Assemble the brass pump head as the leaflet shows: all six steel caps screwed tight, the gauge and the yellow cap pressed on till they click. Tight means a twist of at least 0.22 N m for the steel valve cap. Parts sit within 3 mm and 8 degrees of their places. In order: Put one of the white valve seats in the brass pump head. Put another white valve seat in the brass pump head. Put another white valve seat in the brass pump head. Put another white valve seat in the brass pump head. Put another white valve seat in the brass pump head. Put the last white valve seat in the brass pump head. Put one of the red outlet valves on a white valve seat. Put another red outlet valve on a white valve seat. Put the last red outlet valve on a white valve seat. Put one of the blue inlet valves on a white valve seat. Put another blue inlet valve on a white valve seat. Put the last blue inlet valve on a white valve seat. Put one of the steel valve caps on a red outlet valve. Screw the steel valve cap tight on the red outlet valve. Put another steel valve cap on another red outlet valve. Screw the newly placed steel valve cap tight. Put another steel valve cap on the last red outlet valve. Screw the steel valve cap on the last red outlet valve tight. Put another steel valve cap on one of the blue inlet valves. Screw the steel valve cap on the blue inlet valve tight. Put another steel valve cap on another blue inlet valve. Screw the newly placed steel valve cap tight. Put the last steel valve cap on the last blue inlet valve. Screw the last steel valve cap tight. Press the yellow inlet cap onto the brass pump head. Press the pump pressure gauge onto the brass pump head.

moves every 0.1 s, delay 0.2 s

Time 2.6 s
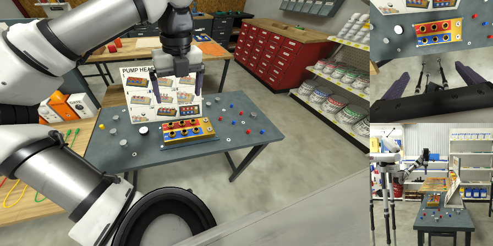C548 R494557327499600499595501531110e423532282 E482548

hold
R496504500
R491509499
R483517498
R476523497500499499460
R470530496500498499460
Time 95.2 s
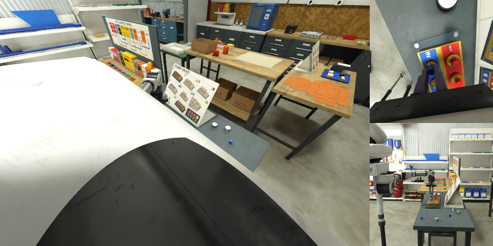C545 R460633399500600500574500567016e452571309 E548546

R500504500
R500502500500500500518
hold
hold
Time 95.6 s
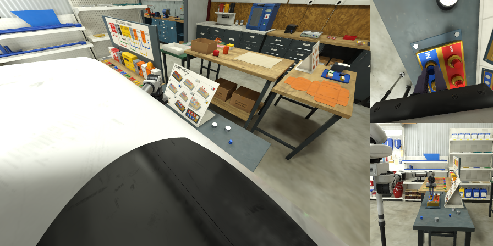C545 R460635399500600500574500567016e452572309 E548546

R500500500
hold
hold
hold
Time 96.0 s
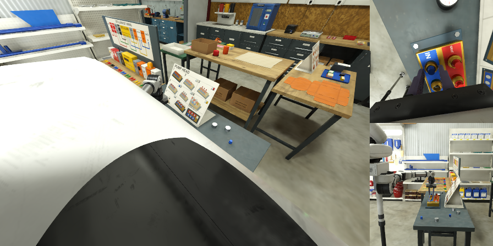C545 R460635399500600500574500567034e452572309 E548546

hold
R500491500
R503482499
R516478494
R531481487
R543490483
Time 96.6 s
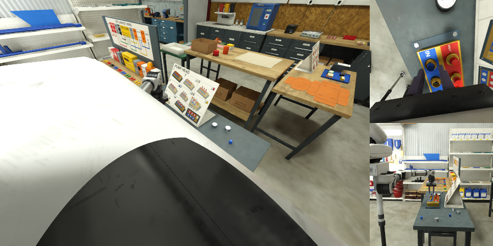C545 R463629398500600500574500567034e452569309 E548546

R550499481
R552504480500500500500
R553505479
R553506479
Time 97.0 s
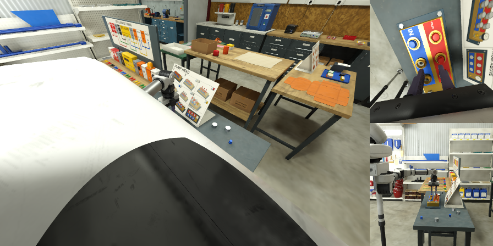C545 R482627390500600500574500567034e450565306 E548546

R553506479
R553506479
R553505479
R553505480e513505512
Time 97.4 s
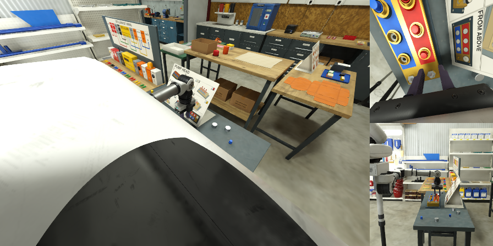C545 R505630381499600500574500567034e452564308 E548546

R553505480e517503514
R553506479e519502515
R553505479
R553505479
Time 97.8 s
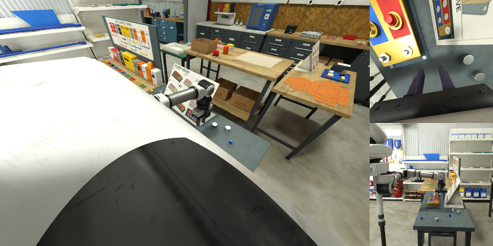C545 R527632372500600500574500567034e459565314 E548546

R553506479
R553505479
R552505479
R547509481
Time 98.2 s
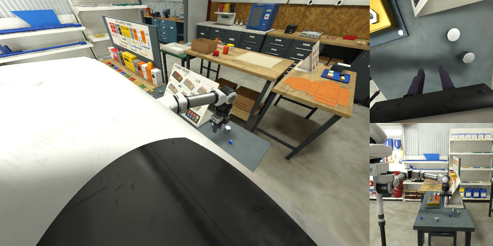C545 R550634363499600500574500567034e471566321 E548546

R539514485
R524517491
R511516496
R503510499
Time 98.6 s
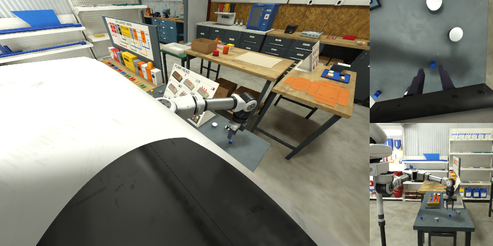C545 R566639357499600500574500567034e482568327 E548546

hold
hold
R500500500
R500501500
R499505500
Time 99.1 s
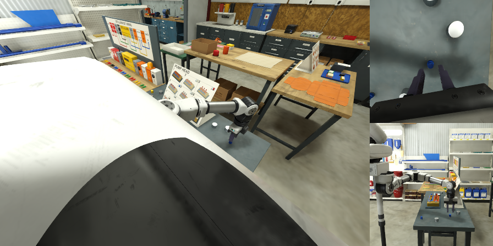C545 R567642357500600500574500567034e483569327 E548546

R498510500
R498514500
R499514500
R500512500
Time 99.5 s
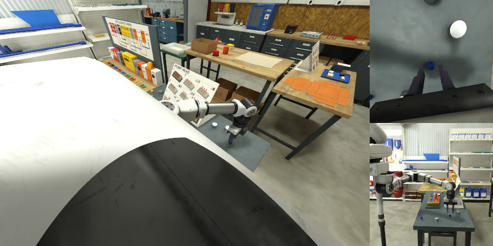C545 R566646357500600500575500567034e482571327 E548546

R500508500
R500504500
hold
hold
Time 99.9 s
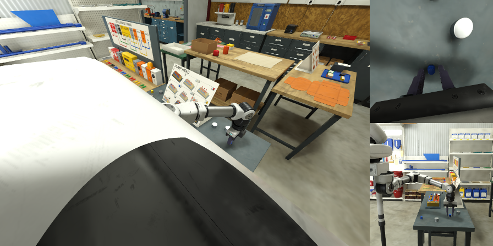C545 R566649357500600500574500567034e483573327 E548546

R500500500500500500476
hold
hold
hold
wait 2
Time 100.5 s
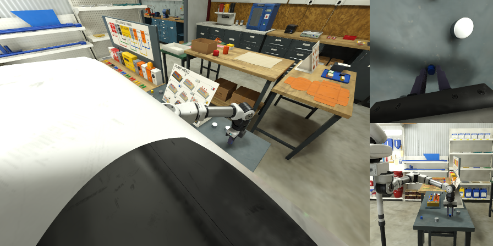C545 R566649357500600500574500567016e483573327 E548546

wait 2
R500491500
R498481501
R489470504
R479466507
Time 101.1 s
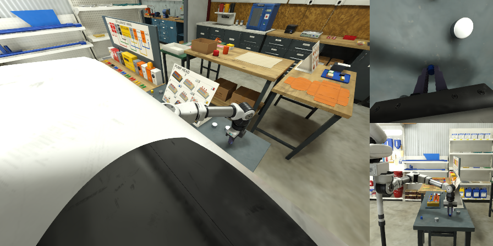C545 R566647357500600500574500567016e482571327 E548546

R465469511
R454478515
R447486517
R446491518
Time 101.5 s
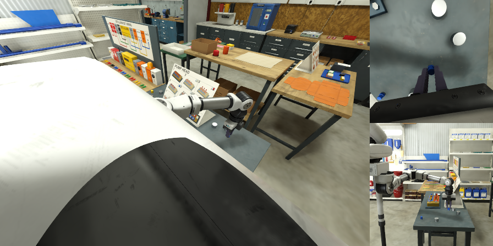C545 R555634360500600500575500567016e472565322 E548546

R446493518
R445494518
R445494518
R445493518
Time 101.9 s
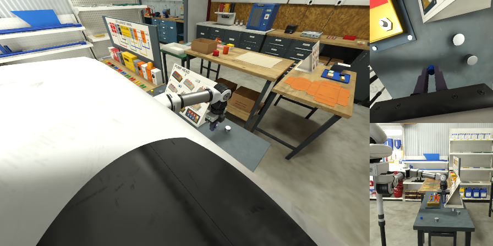C545 R532630368500600500574500567016e458563313 E548546

R446493518
R446493518
R446494518
R445494518
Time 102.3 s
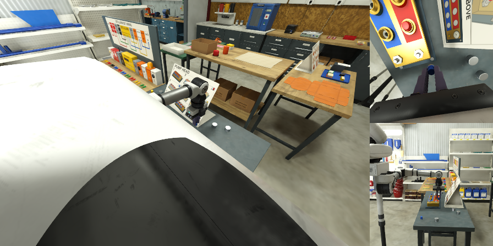C545 R509627376500600500575500567016e450563306 E548546

R445493518
R447494518
R451499516
R458504514
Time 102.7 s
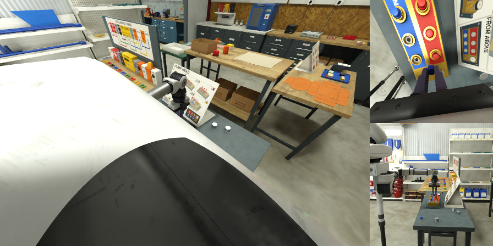C545 R486624383500600500575500567016e446564302 E548546

R473510509
R487514504
R496511501
hold
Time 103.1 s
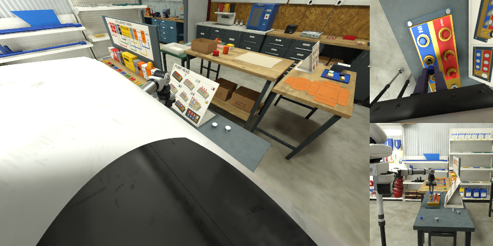C545 R471627388501600500574500567016e445566302 E548546

hold
hold
R501503500
R501506500
